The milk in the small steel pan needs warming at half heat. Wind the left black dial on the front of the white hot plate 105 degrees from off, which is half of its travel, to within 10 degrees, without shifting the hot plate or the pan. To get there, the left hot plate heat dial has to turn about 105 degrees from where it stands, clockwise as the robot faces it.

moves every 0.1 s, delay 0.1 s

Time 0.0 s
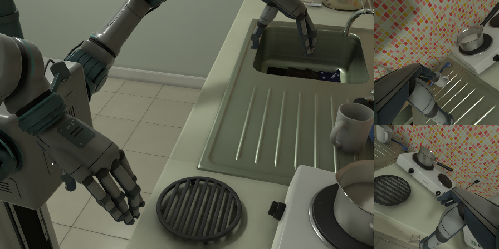C535 R469602353500600500593500463093t515490622i521603619m504605623r487605619l472601598e389598311 L550587445499600500407499537093t515510622i521397619m504395623r487394619l472398598e474573515

hold
Lm500501500
Li498500500m500515501r500508502l500502501
Li496500500m500539494r500536501l501519507
Li495500500m501558477r501558485l504543503
Lm502552466r503561465l508561482
Lm502531470r504540462l509549468
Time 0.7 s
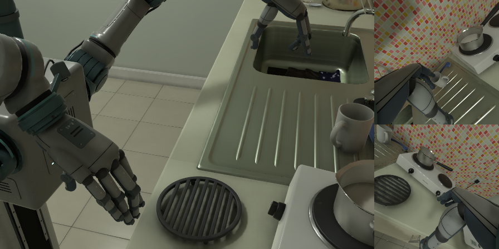C535 R469602353500600500593500463093t515490622i521603619m504605623r487605619l472601598e389598311 L550587446499600500407499537075t515510622i517397619m505443612r487441616l474428605e474573515

Li499500500r503517471l507527470
Lm501503493l503507487
Lt500499500i500501500l502502493
L499501499499502498500t500488500i499511503r500501497
L498503498498505496500
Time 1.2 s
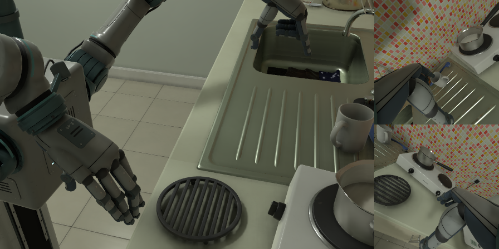C535 R469602353500600500593500463093t515490622i521603619m504605623r487605619l472601598e389598311 L550587445500600499407501538061t515507622i516399619m507463587r491468580l481467572e474573516

L497505496497509493500t500489500
L496508494496512490500t500488500i500510502
L495510493494514489500t500489500i500511502
L495510493494514489500t500490500i500512501
L495511493493514490500t500493500i500506501
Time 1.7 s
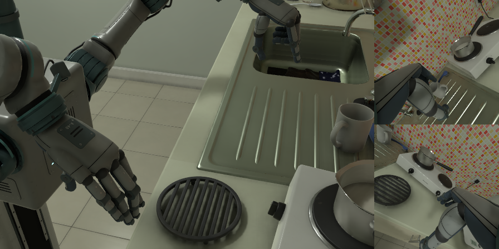C535 R469602353500600500593500464093t515490622i521603619m504605623r487605619l472601598e389598311 L548591442517598489420520556034t515489622i515417623m507463587r491469579l482468571e473582525

L496513493493514490500t500495500i500504500
L496514492493515490500t500496500i500504500
L496515490493515491500t500497500i500502500
L496516489492515491500t500500499i500502500
L495517487492515491500t500499500
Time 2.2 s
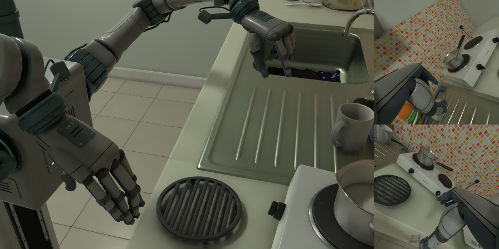C535 R469602353500600500593500463093t515490622i521603619m504605623r487605619l472601598e389598311 L546598436529591470443541571025t515483622i515422623m507463587r491469579l482468571e472595534

L495520484493515491500t500499500i500503500r500500499
L495522481493515491500t501488498i501514499m500502497r500501496l501501498
L494526477493515490500t500496499i500506500m500500499r500500499l501500500
L493528472494514489500t500502500i500497500m499500500l500500501
L491530468496513488500
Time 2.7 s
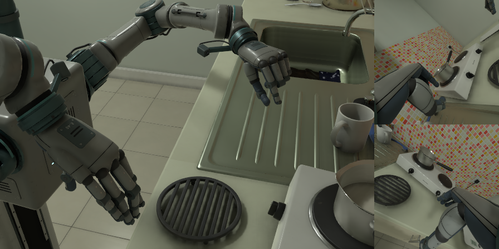C535 R469602353500600500593500463093t515490622i521603619m504605623r487605619l472601598e389598311 L543610424535580451473558576016t515478621i515429623m506464586r491469578l482468570e474603535

L490532463498513487500m500500501
L489532460499512485500
L488532458499510484500
L487532458500509484500
L487530458501508483500
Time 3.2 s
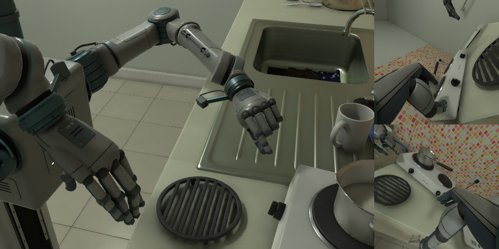C535 R469602353500600500593500463093t515490622i521603619m504605623r487605619l472601598e389598311 L538627402544569442506562578023t515482622i515423623m506464587r491469578l481468571e484606527

L488526463502506485500
L490519471501505488500
L495510484501503492500e507485483
L498505495e502489491
Le500496497
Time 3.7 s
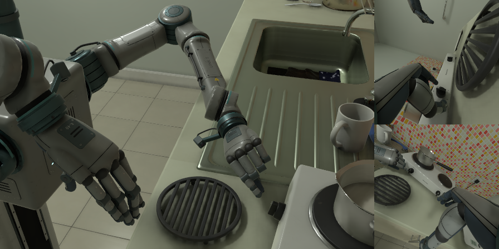C535 R469602353500600500593500463093t515490622i521603619m504605623r487605619l472601598e389598311 L534636389552561440523557579024t515482622i515423623m506464587r491469578l481468571e491600516

L500500500
hold
L501500496
L501501490
L502502484
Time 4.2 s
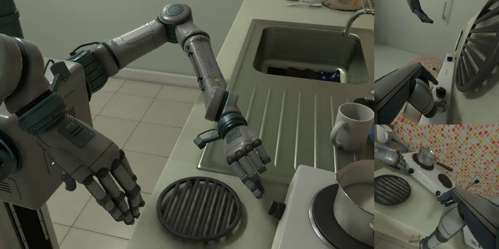C535 R469602353500600500593500463093t515490622i521603619m504605623r487605619l472601598e389598311 L535636388552561440523558579024t515482622i515423623m506464587r491469578l481468571e491599515

L506503483
L510503485
L513503488
L513502491
L511502494
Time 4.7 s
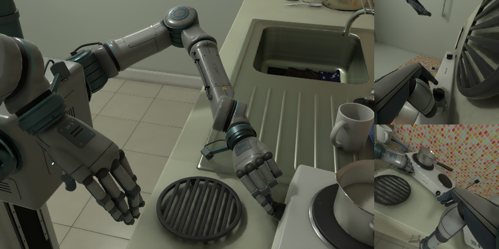C535 R469602353500600500593500463093t515490622i521603619m504605623r487605619l472601598e389598311 L540637380552561440523557579024t515482622i515423623m506464587r491469578l481468571e496600506

L507501497
L503500499499499500500
hold
L500500500t500498500i500502500
Lt500488500i500512499
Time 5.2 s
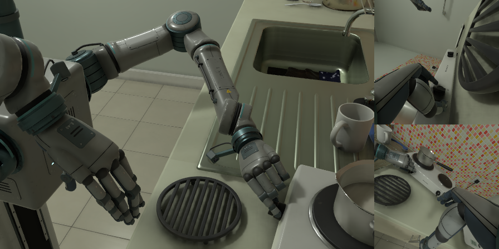C535 R469602353500600500593500463093t515490622i521603619m504605623r487605619l472601598e389598311 L542638379552561440522558578023t515482622i515424623m506464587r491469578l481468571e497601505

Lt500488500
Lt500495500i500504500
Lt500495498i501507499m500500498r500501498l501500499
Lt502483493i503520495m500502496r500501496l502500497
Lt503472488i505532490m500502496l502501496
Li505531489m500502496r500501496l502501496
Lt503471488i505532489m500502496r500501496l502501496
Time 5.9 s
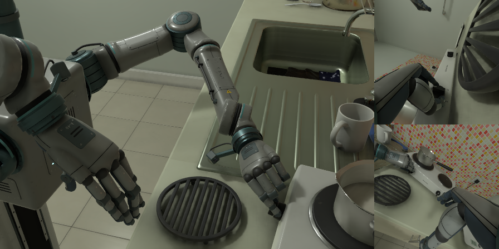C535 R469602353500600500593500463093t515490622i521603619m504605623r487605619l472601598e389598311 L542638379552561440522558578009t515473621i515432623m506465583r492469575l482469567e497601505

Lm500502496r500501496l502500496
Li505532489m500501496r500501496l501500496
Lt503472488m500501496r500501496l501501496
L499501500502501499500m500501496r500501496l500500496
L500500499505501498500i503533488m500501496r500501496
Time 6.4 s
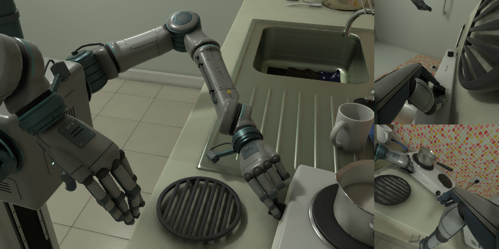C535 R469602353500600500593500463093t515490622i521603619m504605623r487605619l472601598e389598311 L542638379552561440522558578007t516472621i518432623m507467578r492471571l483470561e497601505

L501500499509502497500m500501496r500501496
L501500498513503495500m500500496r500500496l500499498
L502500498516503493500
L502500497518503492500
L502500497518503493500m500499498r500500497l501500500
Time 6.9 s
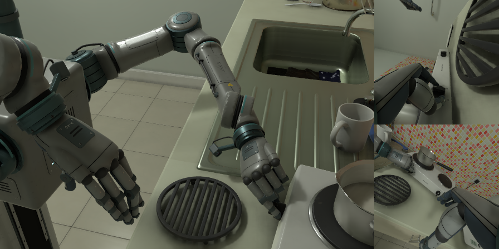C535 R469602353500600500593500463093t515490622i521603619m504605623r487605619l472601598e389598311 L542638379554567450529541586007t516472621i515432623m507468572r492472565l483469557e497600503

L502500498517503493500
L502501498517503493500
L502501498518503493500
L501501497518503493500
L502501497517503493500
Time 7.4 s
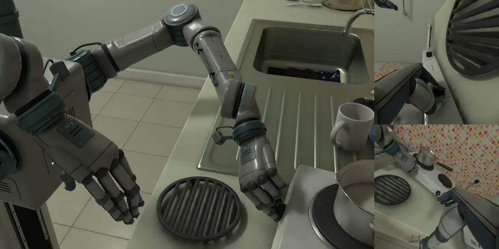C535 R469602353500600500593500463093t515490622i521603619m504605623r487605619l472601598e389598311 L542637378561573469538507592008t516472621i515432623m507467570r492472564l483469556e497592495

L502501498517503493500
L501501498518503493500
L501502497518503492500
L502502497517503492500
L501502498517503493500
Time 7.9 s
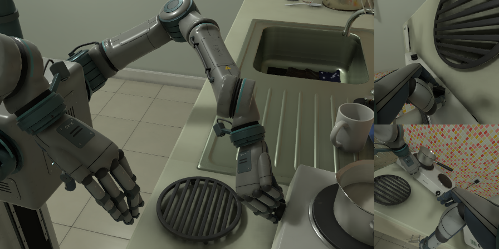C535 R469602353500600500593500463093t515490622i521603619m504605623r487605619l472601598e389598311 L542637378570571490543470585008t516473621i515433623m507467570r492472564l483469556e495583481

L501502498517503493500
L502502498518503493500
L502502498518503493500
L502503498517503493500
L501503498517503493500
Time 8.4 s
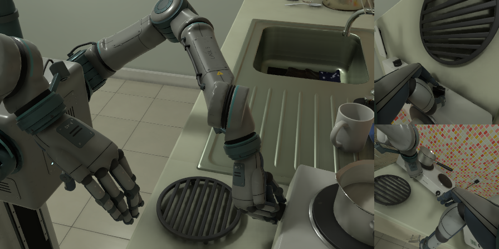C535 R469602353500600500593500463093t515490622i521603619m504605623r487605619l472601598e389598311 L542637378578562507542440568008t517473621i515433623m507467570r492472564l483469556e491578467

L501503498517503492500
L502503498517503492500
L502503499518503493500
L502503499518504493500
L502503499516503493500t501471488
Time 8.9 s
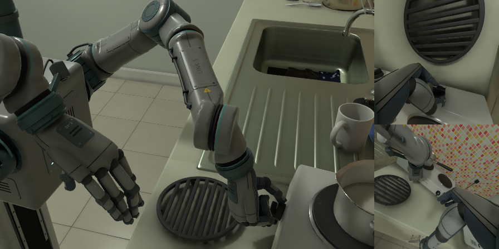C535 R469602353500600500593500463093t515490622i521603619m504605623r487605619l472601598e389598311 L542638378586548520537417542008t517473621i515433623m507467570r492472564l483469556e486577453

L502502499513502494500
L502502499509502496500
L502501499505501498500
hold
hold
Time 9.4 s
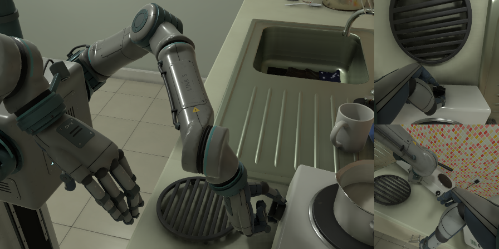C535 R469602353500600500593500463093t515490622i521603619m504605623r487605619l472601598e389598311 L542638377589538524532409525008t517473621i515433623m507467570r492472564l483469556e483578447

L501501500t500480493i504521494r500500499
Lt500495499i501505499r500500499l500500501
Lt500501500i499498500r499500500l499500500
L501500500t500503500i498496500r499500500l501500500
Lt500507500i499494500m500500502r500500502l500500502
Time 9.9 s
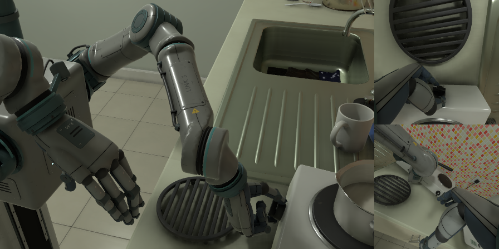C535 R469602353500600500593500463093t515490622i521603619m504605623r487605619l472601598e389598311 L542638377589537524531408525011t516475622i515431623m507467570r492472564l482469556e483578447

Lt499507500i500492500m500500506r500500505l500500508
Li500496500m500500509r500498509l500500506
Lm500498508r500499506l500499507
L498499501t498504500i500499500m500499505r500499504l500500506
L492497503m500499503r500498505l500499508
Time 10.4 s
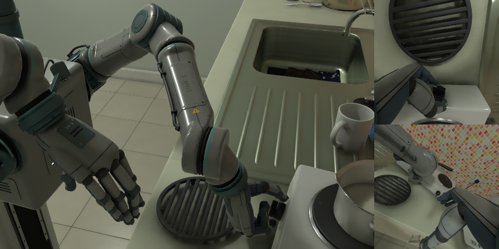C535 R469602353500600500593500463093t515490622i521603619m504605623r487605619l472601598e389598311 L542638378589537524531408525021t516481622i515424623m507466579r492471573l483469563e483577447

L484493507t499509500i500491500m500499503l500500505
L474485511t500507500m500499503
L467479514t500507501i500491500m500499503r499500501l500499502
L465474515t500511500i500488498m499498505e486477519
L467472514e486480518
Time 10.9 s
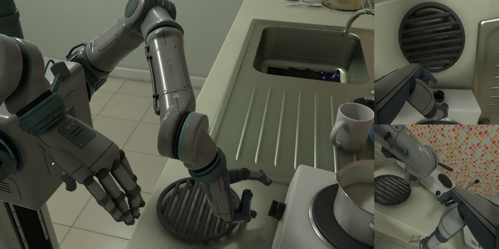C535 R469602353500600500593500464093t515490622i521603619m504605623r487605619l472601598e389598311 L529630382590537524531408525036t515491622i515414623m507465583r491469578l482468570e477567455

L472473511
L478477509t500503500
L489487505
hold
hold
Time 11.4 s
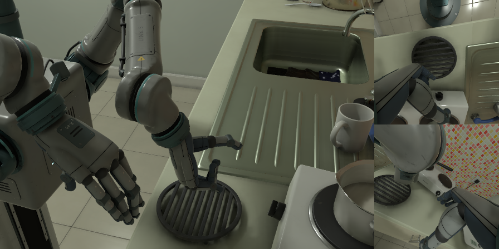C535 R469602353500600500593500463093t515490622i521603619m504605623r487605619l472601598e389598311 L518619387590537524531409525050t515500622i515406621m506464587r491469578l482468570e472561460

hold
hold
hold
hold
hold
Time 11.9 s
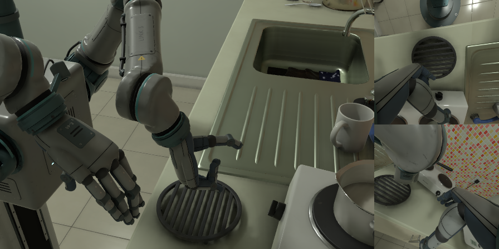C535 R469602353500600500593500463093t515490622i521603619m504605623r487605619l472601598e389598311 L518619387589538524532409525050t515500622i515406621m506464587r491469578l482468570e472561460

hold
hold
hold
hold
hold
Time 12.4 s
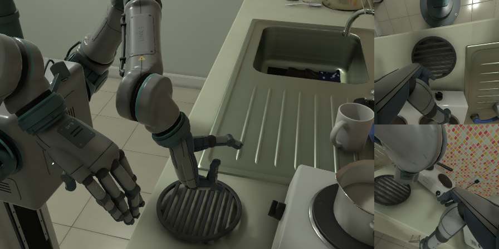C535 R469602353500600500593500463093t515490622i521603619m504605623r487605619l472601598e389598311 L518620387589538524532409525050t515500622i515406621m506464587r491469578l482468570e472561460

hold
hold
hold
hold
hold
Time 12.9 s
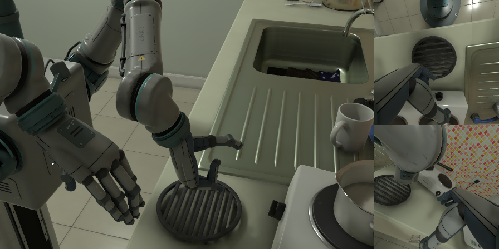C535 R469602353500600500593500463093t515490622i521603619m504605623r487605619l472601598e389598311 L518620387589538524532409525050t515500622i515406621m506464587r491469578l482468570e472561460

done
